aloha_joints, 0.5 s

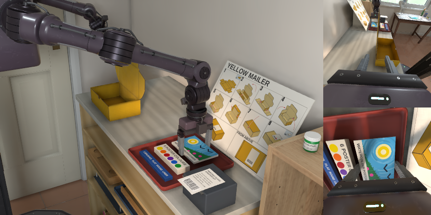R joints 79 50 -105 53 -66 8 6, 542 -463 32, 0 0 -100, 100 -1 0, 100. L joints 82 62 -103 78 -41 62 33, 523 225 193, -3 -91 -42, -100 3 2, 46. Torso joints 814. Base. Camera -124 -1415 748, 44 79 -44, 87 -49 0
[1.436, 1.080, -1.800, 1.362, -0.707, 1.075, 0.581, 0.42, 1.374, 0.873, -1.840, 0.924, -1.153, 0.147, 0.105, 0.90, 0.814, 0.000, 0.000, 0.000]

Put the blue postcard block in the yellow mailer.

[1.430, 1.076, -1.801, 1.356, -0.702, 1.076, 0.579, 0.42, 1.503, 1.043, -1.777, 1.418, -1.301, 0.009, 0.385, 0.88, 0.816, 0.000, 0.000, 0.000]
